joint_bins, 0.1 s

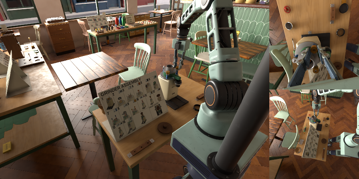R joints 35 35 2 86 -1 60 46, 486 -307 267, -1 1 -100, -98 -18 0, 27. Torso joints 421. Base. Camera -136 486 734, 68 -46 -57, -58 -82 -3

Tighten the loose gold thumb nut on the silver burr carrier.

124 128 122 128 132 128 164 21 128 128 128 128
